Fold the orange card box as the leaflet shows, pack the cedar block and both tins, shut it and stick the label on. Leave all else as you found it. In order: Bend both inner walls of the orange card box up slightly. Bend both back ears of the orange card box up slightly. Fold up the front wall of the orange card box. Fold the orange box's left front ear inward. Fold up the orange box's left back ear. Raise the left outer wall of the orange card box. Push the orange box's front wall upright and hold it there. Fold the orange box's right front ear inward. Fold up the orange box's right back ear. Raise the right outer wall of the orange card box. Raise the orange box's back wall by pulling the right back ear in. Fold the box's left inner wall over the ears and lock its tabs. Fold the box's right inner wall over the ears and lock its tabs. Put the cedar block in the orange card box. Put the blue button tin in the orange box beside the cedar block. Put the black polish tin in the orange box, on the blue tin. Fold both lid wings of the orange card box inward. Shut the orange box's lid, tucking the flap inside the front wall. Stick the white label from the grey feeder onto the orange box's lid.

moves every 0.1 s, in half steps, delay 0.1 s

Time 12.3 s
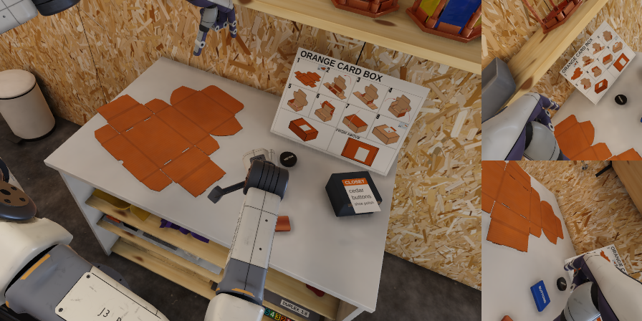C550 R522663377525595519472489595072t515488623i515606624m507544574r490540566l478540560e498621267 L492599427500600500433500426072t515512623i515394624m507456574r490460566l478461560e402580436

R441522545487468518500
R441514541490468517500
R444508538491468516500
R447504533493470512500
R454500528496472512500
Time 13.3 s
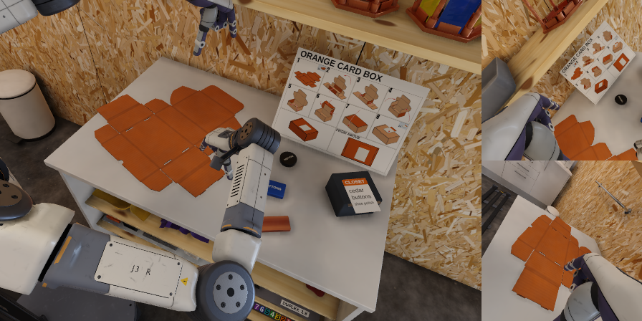C550 R495669395494599508431490571072t515488623i515606624m507544574r490540566l478540560e501634297 L492599427500600500433500426072t515512623i515394624m507456574r490460566l478461560e402580436

R496500502499496502500
R499500502
hold
hold
Rt500501500i500499500 L495504504500502500500t500499500i500501500
R500508503t500512502i500489502 L471530518500514500500t500488502i500511502
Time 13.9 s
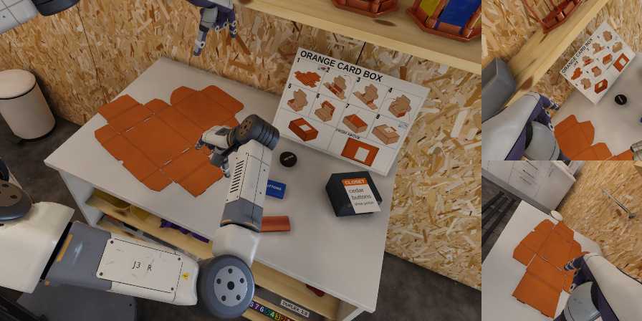C550 R493668396492599507428489569072t515488623i515606624m507544574r490540566l478540560e501635300 L492599427500600500433500426072t515512623i515394624m507456574r490460566l478461560e402580436

R501516506t500512501i500487501 L442558537500528497500t500488501i500513501
R500520507t500513499i500485495 L427574550500534497500t500487499i500515495
R500520507t500510493i500488490 L426574552500534497500t500490493i500512490
R499520504t500512486i500488483 L428572546500534497500t500488486i501512483
R500520503t501512490i500495497 L429572541500534497500t501488490i500505497e394556550
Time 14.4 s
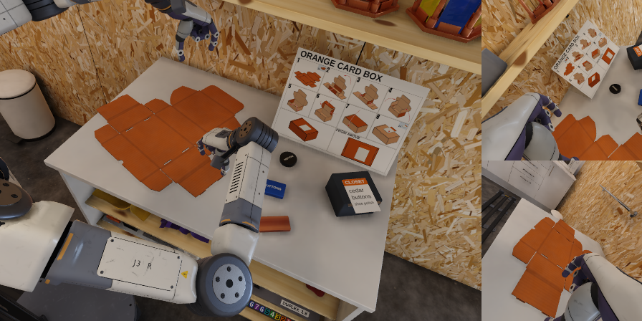C550 R493673397492599507428490569042t515507620i515583617m507544574r490540566l478540560e500637301 L477615437502600500416502446042t515493620i516417617m507456574r490460566l478461560e379598455

R501520506t500510498i501492499m500500498r500500498l501500498 L429574544498534499500t500490498i500508499m500500498r500500498l501499498
R500520507t500502494i500499496m499500500r499500500l501500500 L428574548498534499500t500498494i500501496m499500500r499500500l501500500
R501520506t500504496i500496497m500499500r500500499l500500499 L428574549500534497500t499496496i500504497r500500499l500500499
R502518504t500509495i501492498m500500498r500501498l500500498 L428572546500534497500t500491495i501508498m500500498r500499498l500500498
R502518504t499498501i500501500m500500501r500500501l500500501 L429572544500534497500t500502501i500499500m500500501r500500501l500500501
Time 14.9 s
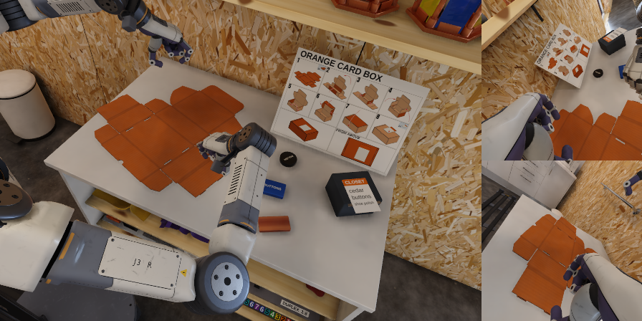C550 R493678398492599507428489569028t516517610i516576610m506544573r490540565l479540559e499638302 L459633448504600499404504472028t516483610i516424610m506456574r490460565l479461559e357609461

R501518506t500501500i501498497m500500499r500500499l501500500 L429572544500534497500t500499500i500502497m500500499r500500499l500500499
R500520507t500494498i499507497m500500502r500500502l500500501 L429574547501534498500t500506498i499493497m500500502r500500502l500500501
R501520506r500500501l500500501 L428574548501534498500
R501520506 L429572547500534497500
R501520506i500501500 L428572546500534497500i500499500
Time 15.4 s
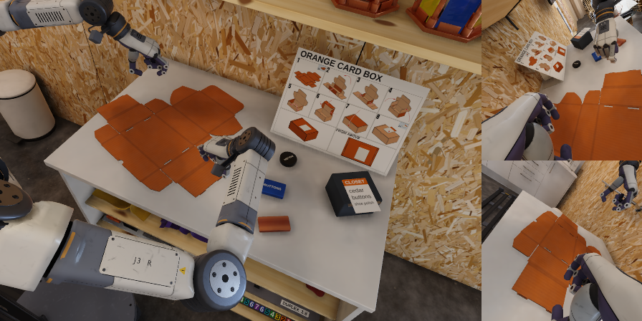C550 R494683400492599507428490569030t516517607i516578608m506544574r490540566l479539559e498641304 L438654461506600498400506506029t516483607i516422608m506456574r490460566l478461559e329619460

R501520506 L429574547500534497500
R501520506 L428574548501534498500e462516487
R501518506 L429574547501536498500e473514489
R501518506 L428572546501536498500
R501518506 L431572545500534497500
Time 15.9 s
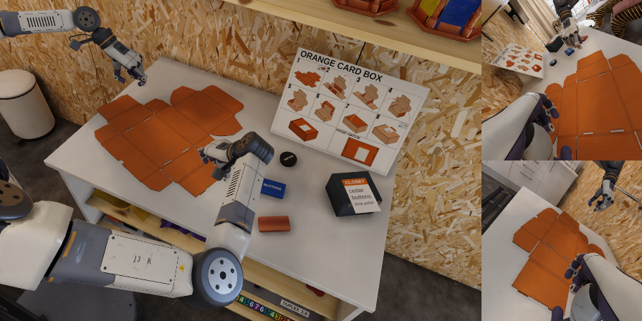C550 R494688401492599507428489569030t516516607i516578608m506544574r490540566l479539560e497642305 L421672473507600496406508534030t516484607i516422608m506456574r490460566l478461559e320623457

R501520506 L429572547500534497500
R501520506 L428576546501536498500
R501518506e499500504 L436568542502534497500
R500510503 L461542525501520498500
L486514509
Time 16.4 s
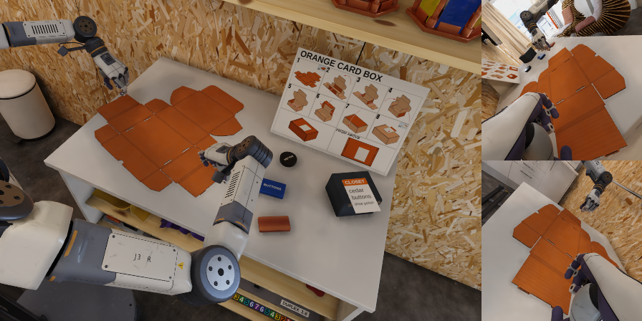C550 R494693403492599507428489569030t516516607i516578608m506544574r490540566l479539560e496644307 L401693485509599493423511562030t516484607i516422608m506456574r490460566l478461559e322630454

R501500498 L499500502502502501500
hold
hold
hold
hold
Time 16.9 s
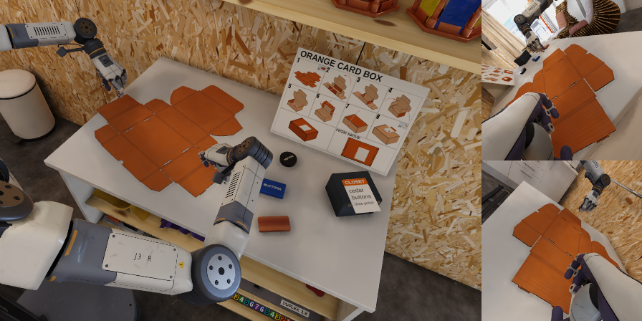C550 R494693403492599507428489569030t516516607i516578608m506544574r490540566l479539560e496644307 L400693486508599493424511564030t516484607i516422608m506456574r490460566l478461559e322630455

Li503505503
hold
Li503505503
Li503490502
Li503490502
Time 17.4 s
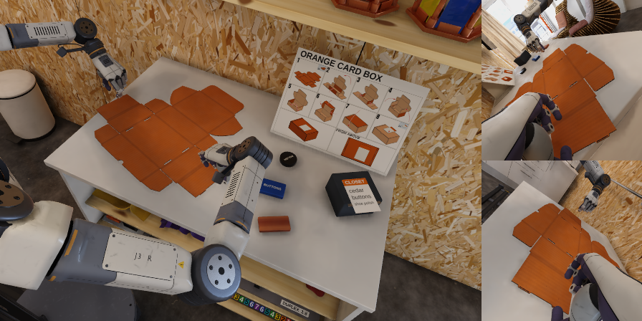C550 R494693403492599507428489569030t516516607i516578608m506544574r490540566l479539560e496644307 L400693486508599493424511564028t516484607i519426611m506456574r490460566l478461559e322630455

Li503490502
Li502489501
Li501489500
Li501489500
Li501489499
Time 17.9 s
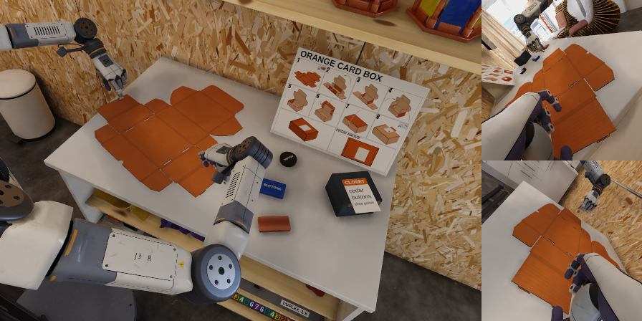C550 R494693403492599507428489569030t516516607i516578608m506544574r490540566l479539560e496644307 L400693486508599493424511564038t516484607i523405614m506456574r490460566l478461559e322630455

Li501489498
Li500489498
Ri503495503 Li500489497
Li501489497
Ri503495503 Li501491497
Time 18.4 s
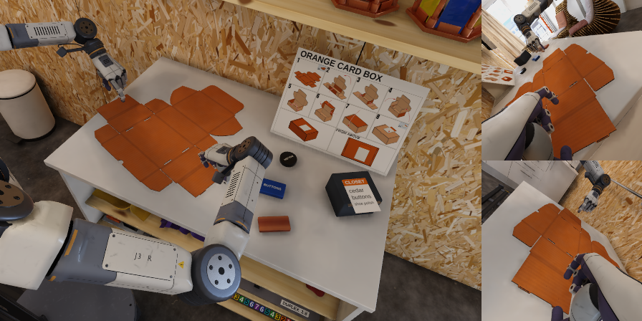C550 R494693403492599507428489569029t516516607i518576610m506544574r490540566l479539560e496644307 L400693486508599493424511564047t516484607i524389611m506456574r490460566l478461559e322630455

Ri503506503 Li501493498
Ri503510502 Li500495499
Ri503510502 Li500496499
Ri502511501 Li500496499
Ri501511500 Li500496499
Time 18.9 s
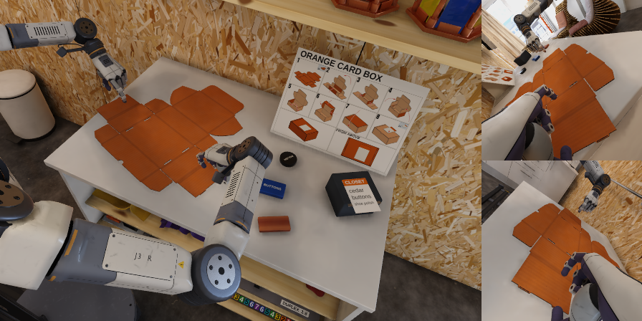C550 R494693403492599507428489569033t516516607i522584614m506544574r490540566l479539560e496644307 L400693486508599493424511564052t515484607i525379608m506456574r490460566l478461559e322630455

Ri500511500 Li500497499
Ri500511499 Li500497499
Ri501511499 Li501497499
Ri501511498 Li501497499
Ri501511497 Li500497499
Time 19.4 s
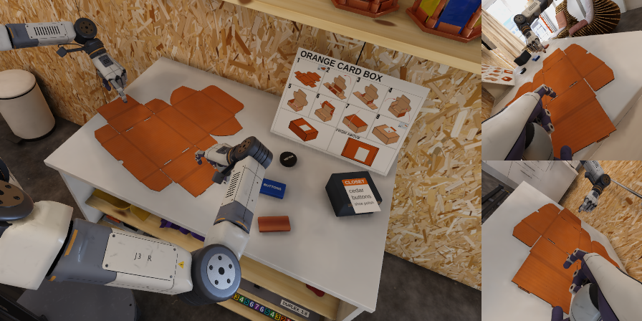C550 R494693403492599507428489569042t516516607i523602613m506544574r490540566l479539560e496644307 L400693486508599493424511564055t515484607i525373606m506456574r490460566l478461559e322630455

R499502502i501511497 L500502500i500497499
R495516504i501510496 L500516503i500497499
R491530508i501508497 L501530506i500497499
R490538510i500506498 L501538506i500497499
R492538511500502500500 L501536506i500497499
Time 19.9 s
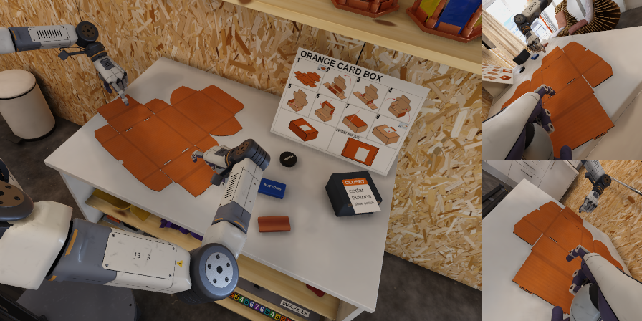C550 R493699404492599507428490569051t516516607i525619608m506544574r490540566l479539560e494646309 L401698487508599493424511564057t515484607i525367604m506456574r490460566l478461559e325632454

R492532507i500503500 L502530501i500497499
R495522504i500503500 L501524498i500497498
R498518503i500503500 L502520497i501496498
R498518503i501504499 L504518498i501496497
R499512502i501504499 L503512500i501497497
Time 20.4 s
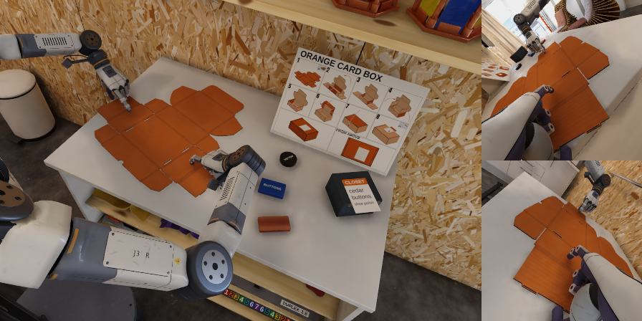C550 R491704406492599507429489569053t516516607i525624608m506544574r490540566l479539560e492648311 L401704487508599493424511564060t516484607i526362602m506456574r490460566l478461559e327635453

Ri500504499 Li500496496
R499512502i500504499 Li500497498
Ri500504498 Li500498499
Ri500504498 Li500499499
R494510505i500504498 L506508495
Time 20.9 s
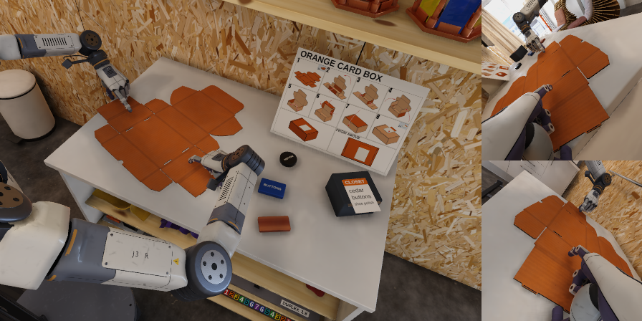C550 R491704405493600507429490569057t515516607i525631605m506544574r490540566l479539560e492648311 L401704487508599494423510563062t516484607i527357598m506456574r490460566l478461559e328635453

R487506510 L512506491e502496501
R485504514i501503498 L514504488
R485498514i501503498 L514500488
R487488510 L511490488
R488478509i500502499 L510480490
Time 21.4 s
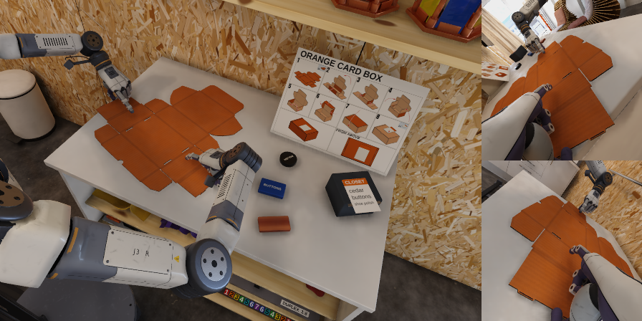C550 R490704407493600507429491570062t516513608i526636602m506544574r490540566l479539560e492648312 L403704485508600494423510563065t516487608i527357597m506456574r490460566l478461559e327634454

R488470509i500502499 L510470490
R487466510i500502498 L511468488
R486468512i500503498 L515468486
R482470514 L518472486
R481474516i500502498 L520474483498502499500
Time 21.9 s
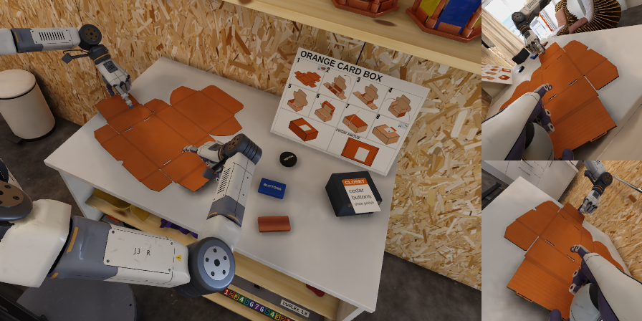C550 R488697408493600507429490570066t516512609i526641599m506544574r490540566l479539560e493646312 L404697484508600494423510563067t516488609i527357597m506456574r490460566l478461559e325632454

R478476519i501502497 L522476481
R476480519 L524480478
R473482522i500501499 L525484477
R473488522i500500501 L527490478
R473490522 L527492478
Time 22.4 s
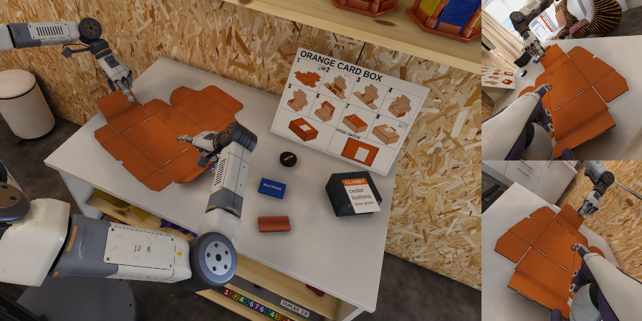C550 R484689412494600507429490570066t516513608i527643597m506544574r490540566l479539560e494644315 L408689480508600494423509564066t516487608i527357597m506456574r490460566l478461559e324629455

R480488517i500501500 L522488481
R489482512 L514482491
R505470506 L506472505498498499500
R520462507i500501499e513478510 L506464519498494499500
R526482532i500501498e505480536 L530484533500486500500e531490509
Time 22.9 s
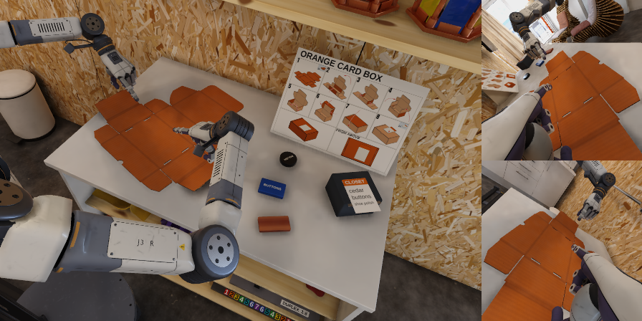C550 R483683415493599507429490569064t515516607i527644597m506544574r490540566l479539560e495643317 L411683479508599494423510563063t516484607i527357597m506456574r490460566l478461559e324628456

R530512563 L561510541500480500500e561502509
R531532579i500502497 L576530545500478500500e575512504
R530536573 L571538542500480500500
R519540554501500498500 L555542529500486500500
R510546540i500503496 L541546516501492498500
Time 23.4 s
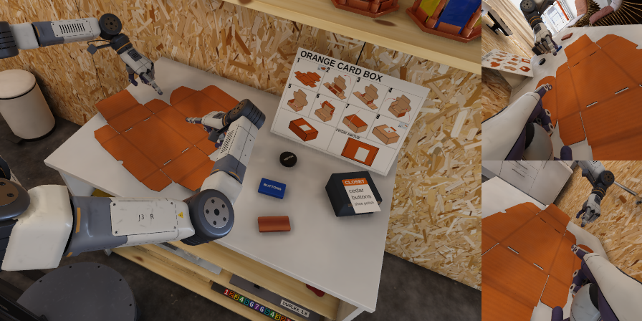C550 R490688431492599507429489569064t515516607i527644596m506544574r490540566l479539560e492640334 L427688489509599494414511549063t516484607i527357597m506456574r490460566l478461559e339629457

R506556532 L533556510503496500500
R505558526 L527558508
R502538517i500501498 L516540502
hold
hold
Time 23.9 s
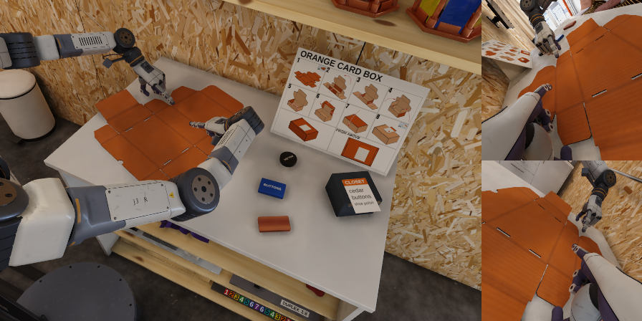C550 R491700438492599507429489569064t515516607i527645595m506544574r490540566l479539560e484640347 L434700491509599495412511547063t516484607i527357597m506456574r490460566l478461559e354634454

Ri500503496
R500504500 L502502501
R499514504 L504514501
R495524506i500501499 L505522496
R492522507 L505524494
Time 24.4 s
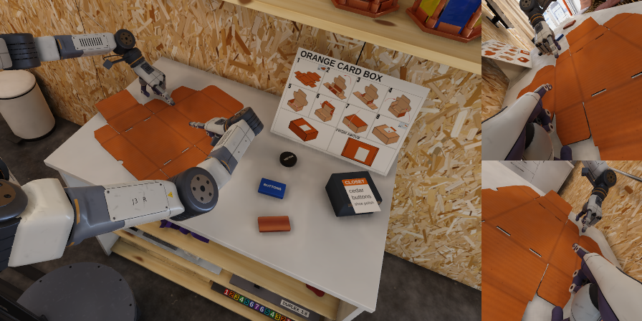C550 R491702438492599507429489569065t515516607i527647593m506544574r490540566l479539560e482640348 L435702491509599495412510547063t516484607i527357597m506456574r490460566l478461559e355635453

R492518507 L508518493
R490510510i500499501 L510508493
R487502510 L514502488
R486502512i500498502 L515502486
R484500515i500498503 L516502485498500499500
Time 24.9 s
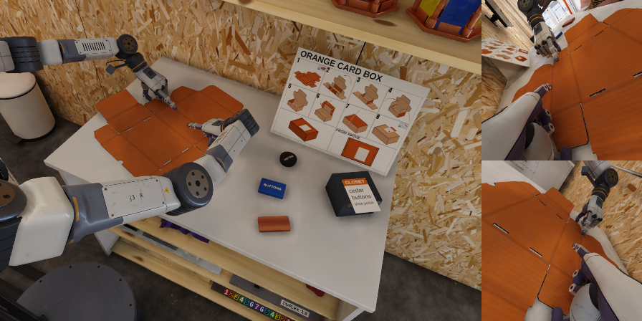C550 R489704440493599507429490569066t515514607i527645594m506544574r490540566l479539560e481640351 L436704489509599496412510547065t515486607i527357597m506456574r490460566l478461559e357636452

R484490515i500498502 L516492485
R486480512t500503499 L515480486
R484470511i501502497 L517472488t502496498
R480464513i501504496 L518466486e491486508
R478468516 L520468480e493486510
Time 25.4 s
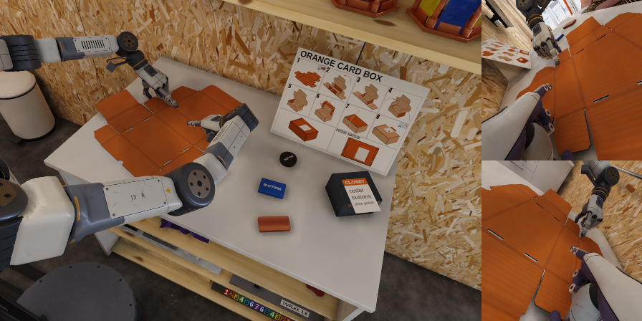C550 R488699442494600507429490570069t516510609i527644597m506544574r490540566l479539560e482639350 L438699488509600496412510547068t514490609i527357597m506456574r490460566l478461559e354634454

R476472519i500502497 L523474480
R473478522i500499501 L525480477
R470482523 L528484476
R474484521 L524486478
R482484514 L515486486
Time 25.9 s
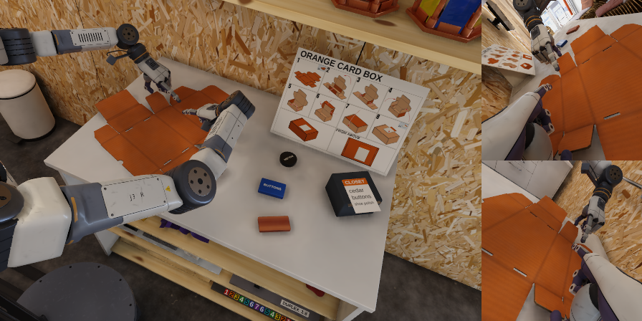C550 R484690445494600507429491569067t515512608i527644596m506544574r490540566l479539560e482637351 L442690485509599496412510547066t514487608i527357597m506456574r490460566l478461559e353631455

R500476500 L499478502
R515466484e525490477 L480464510498496499500
R510470470497500498500e530490467 L461462488500482500500
R491486463493500492500 L449476454500466503500
R479502462490500490500 L439492431500456503500
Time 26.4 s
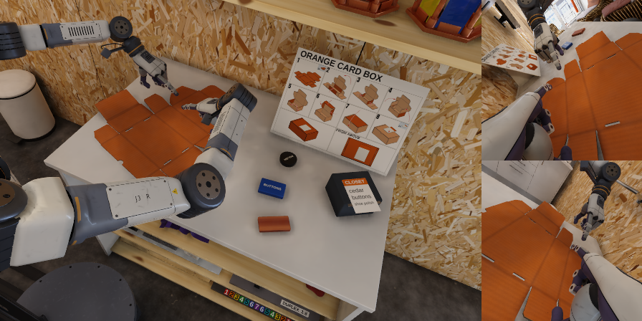C550 R485685441495600506428492569064t516515607i527644596m506544574r490540566l479539560e487636347 L437684482509600496408510539063t516485607i527357597m506456574r490460566l478461559e345629457

R477512465488500489500 L438496423500452503500
R474516468488500489500 L442502414499450502500
R475516471490500490500 L452504408499450502500e414486480
R474518478492500491500 L463512407499450502500e438510476
R473520489494500495500 L475520411500452500500e463532472
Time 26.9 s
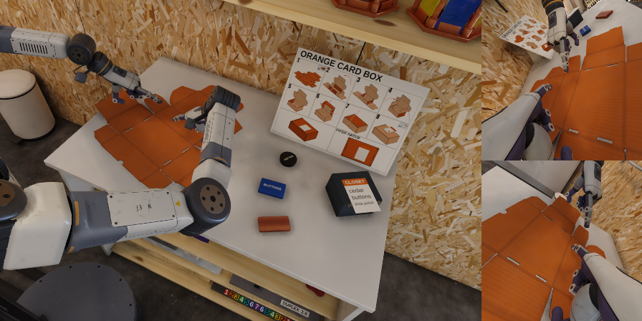C550 R479688432505600496428506569064t516515607i527644596m506544574r490540566l479539560e490638339 L422684461507600501400507495063t516485607i527357597m506456574r490460566l478461559e315625454

R471522498495500496500 L484528412500452497500
R472524504495500496500 L490532414500452497500
R470524503495500496500 L494534412501452498500
R470524503496498495500 L494532412502454497500
R470522503496498495500 L492532411502454497500
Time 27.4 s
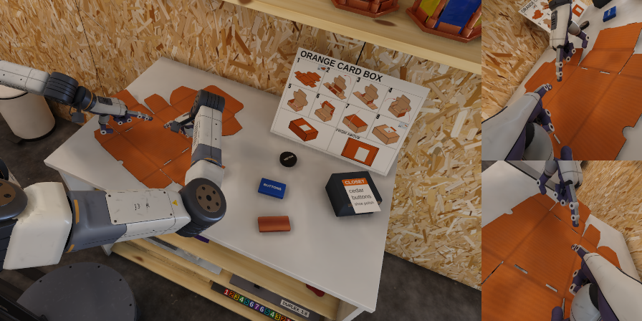C550 R471694431509599491429512569064t516515607i527644596m506544574r490540566l479539560e488640340 L418692437508600504412509453063t516485607i527357597m506456574r490460566l478461559e311639445

R473520502495500496500 L492532418501454498500
R483514502 L494522445501470498500
R494506501 L498508479
L501500498502498501500e506500505
hold
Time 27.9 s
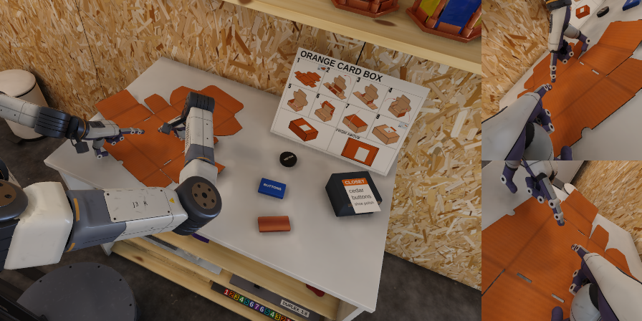C550 R466697432511599489429516568064t516515607i527644596m506544574r490540566l479539560e485642342 L416697423508599507427511432063t516485607i527357597m506456574r490460566l478461559e316656434

hold
R500514500 L503514500
R501530498 L503526500
R504532498496500495500 L502526501
R508524493490500490500 L502518501
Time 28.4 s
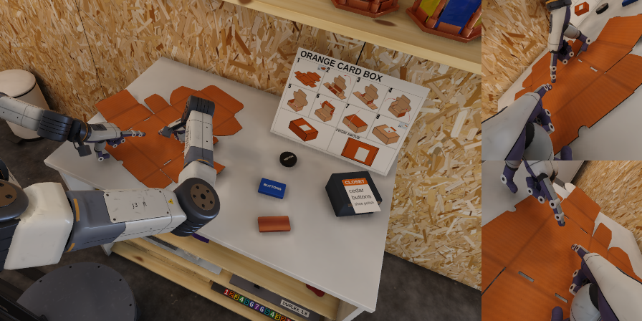C550 R467701432512599489429516568064t516515607i527644596m506544574r490540566l479539560e485643342 L416701423508599508428511432063t516485607i527357597m506456574r490460566l478461559e317656434

R510518490488500486500 L502512501
R511516488485500484500 L502510501
R512520487482500481500i499494507 L502508501
R514526485480500480500 L503508502
R515532484477500478500i499492511 L502510504
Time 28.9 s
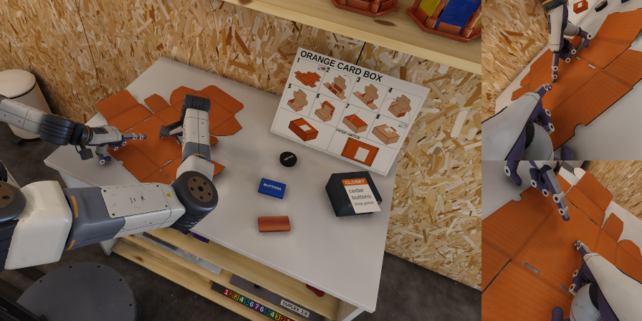C550 R469703430522596480431529566068t516515607i527652584m506544574r490540566l479539560e484641345 L417703423508599508428511432063t516485607i527357597m506456574r490460566l478461559e317657433

R516536482475500476500i500493511 L504510505
R510536483478500479500i501493511 L509506512
R504534485i502494512 L514504518
R500530487i503495512 L516502522
R496528489i505495512 L516502522
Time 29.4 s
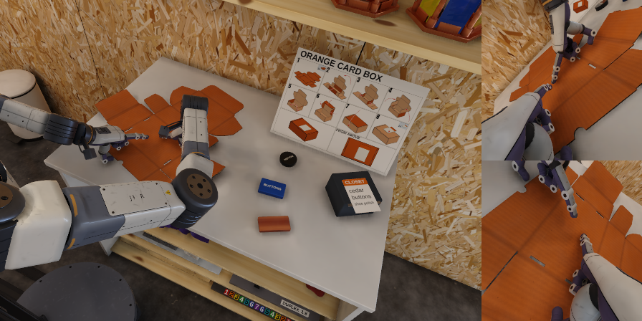C550 R472705427527593475433536565072t516515607i527660565m506544574r490540566l479539560e484641346 L419704425508599508428511432064t516485607i527357597m506456574r490460566l478461559e318657433

R493524490i507495513 L516502522
R491524488i508495513 L518504526
R493526490 L523504530
R493526490i508495513 L523504530
R493524490i508496513 L519504524
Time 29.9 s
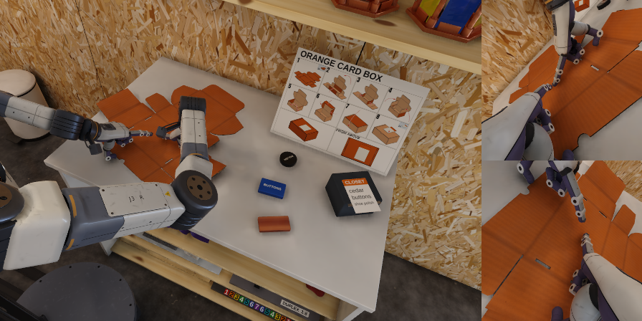C550 R471705426527593474436537567072t516515607i524660563m506544574r490540566l479539560e484641345 L421704428507600507427510432068t516490608i527357597m506456574r490460566l478461559e320657434

hold
Ri508496513 L511496516
Ri508496513 L512486514
L512478514e508492513
Ri508496513 L512472514
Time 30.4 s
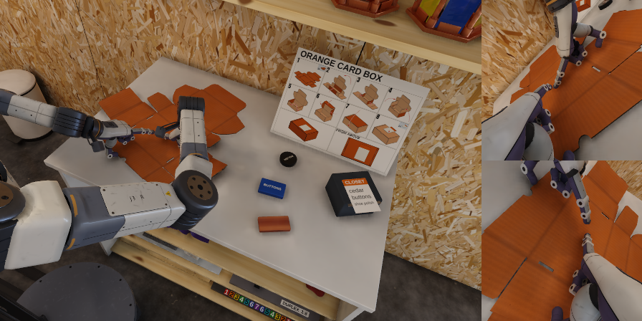C550 R470705426528592474436538567072t516515607i522661561m506543574r490540566l479539560e484641345 L422702429507600507427510432069t516490609i527357597m506456574r490460566l478461559e321657435

L514472515
L515470516
Ri508496513 L520468520
L522466524
L523470525
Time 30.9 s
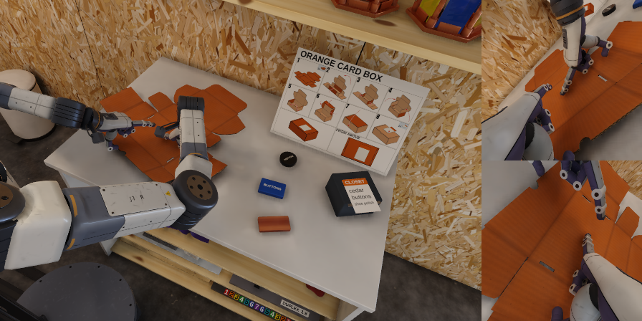C550 R470705426528592473436539567072t516515607i521661561m506543574r490540566l479539560e484641345 L424695431507599507427510432069t516491610i527357597m506456574r490460566l478461559e323655438

Ri508496513 L527474528
L527482528
L522484524
Ri508496513 L521486526
L521490528
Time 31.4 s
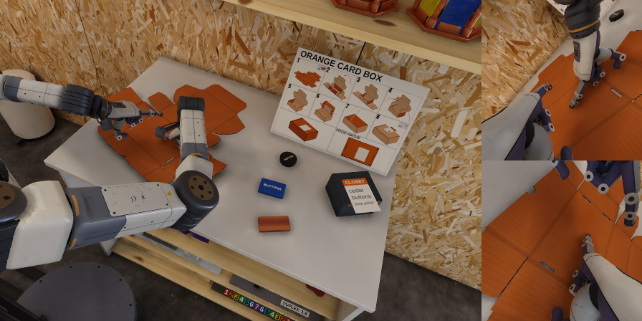C550 R470705426528592474435538566072t516515607i521660562m506543574r490540566l479539560e484641345 L430689437508599508428511432063t516485607i527357597m506456574r490460566l478461559e328653440

L522494527
L525496527
L522502527e517492508
L522506527e516492509
L522514527
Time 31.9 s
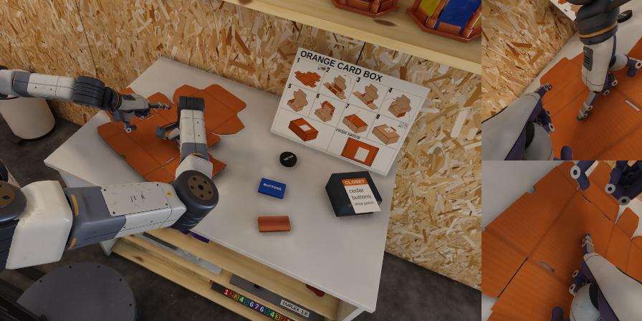C550 R470705426528592474435538566072t516515607i521660562m506543574r490540566l479539560e484641345 L435687444508599508428511432063t516485607i527357597m506456574r490460566l478461559e332652442

L522522524
L519526522
L514526518
L499508502
L483490482
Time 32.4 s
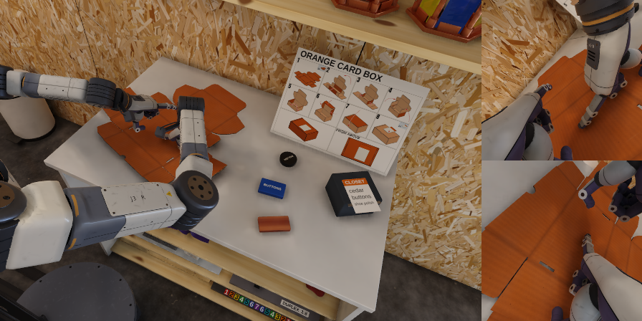C550 R470705426528592474435538566072t516515607i521660562m506543574r490540566l479539560e484641345 L440693449508599508428511432063t516485607i527357597m506456574r490460566l478461559e336652443

L473486472
L470490470
L471498468
L473502469
L472494471498504503500
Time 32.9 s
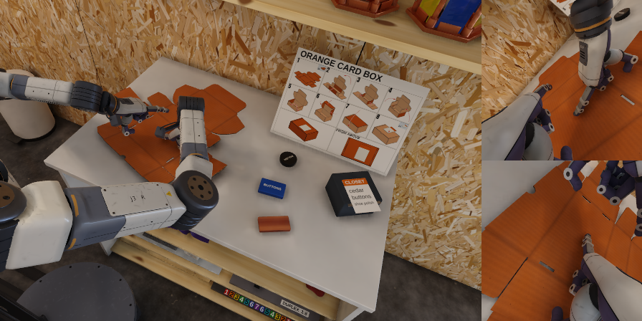C550 R470705426528592474435538566072t516515607i521660562m506543574r490540566l479539560e484641345 L432690440508599508428511432063t516485607i527357597m506456574r490460566l478461559e329653441

L474478475496508505500
L474464481495512506500e481474518
L470462487494518508500e476462525
L450472507494532511500
L428486528495546516500
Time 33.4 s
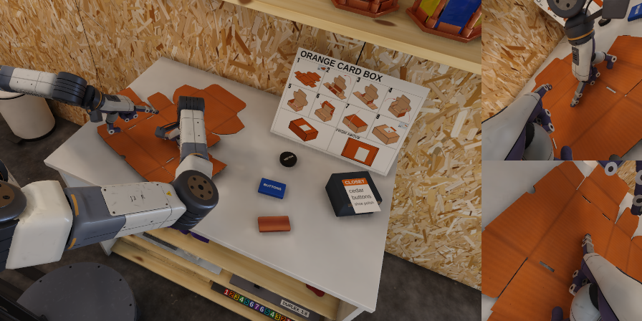C550 R470705426528592474435538566072t516515607i521660562m506543574r490540566l479539560e484641345 L424683435504600504419505441063t516485607i527357597m506456574r490460566l478461559e325648444

L417494543497554518500
L415498546497556518500
L412500546495556516500
L413500545494554518500
L414498548497554518500
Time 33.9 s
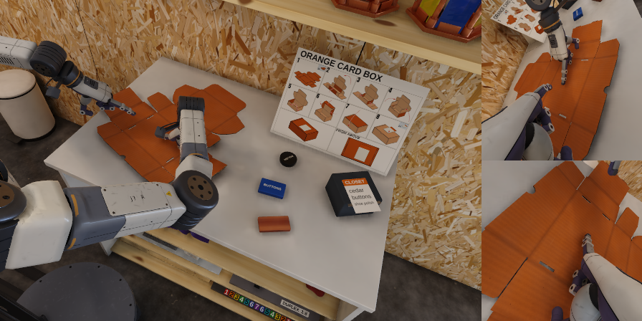C550 R470705426528592474435538566072t516515607i521660562m506543574r490540566l479539560e484641345 L401681446489599503401490486063t516485607i527357597m506456574r490460566l478461559e302625448

Ri508496513 L415500546497556518500
L415500543497556518500
L420500540495552516500
L451500525497534510500
L482502511
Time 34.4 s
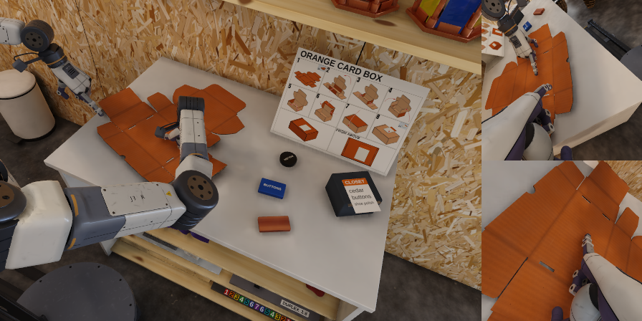C550 R470705426528592474435538566072t516515607i521660562m506543574r490540566l479539560e484641345 L378680457477597509409475533063t516485607i527357597m506456574r490460566l478461559e291611446

hold
L502502501499500502500
hold
L503502502
L507504500501496498500
